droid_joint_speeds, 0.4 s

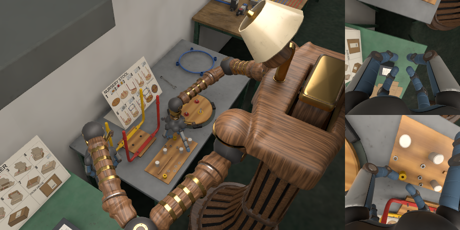R joints 42 59 -110 110 54 -85 10, 523 -74 46, 0 0 -100, 42 91 0, 33, tips 0 -27 163, 146 0 158, 0 26 163, -146 0 158. L joints 83 87 -83 118 91 -97 95, 538 485 389, 0 0 -100, -50 -87 0, 39, tips 0 30 179, 30 0 179, 0 -29 179, -29 0 179. Torso joints 378. Base. Camera -84 923 1579, 35 -56 -75, -84 -54 1

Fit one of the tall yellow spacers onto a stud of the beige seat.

[-0.01, -0.07, -0.06, -0.12, -0.07, 0.09, -0.04, 0.83, 0.000, 0.000, 0.000, 0.000, 0.000, 0.000, 0.000, 0.000, 0.000, 0.000, 0.000, 0.000, 0.00, 0.00, 0.00, 0.00, 0.00, 0.00, 0.00, 0.80, 0.000, 0.000, 0.000, 0.000, 0.000, 0.000, 0.000, 0.000, 0.000, 0.000, 0.000, 0.000, 0.000, 0.000, 0.000, 0.000]
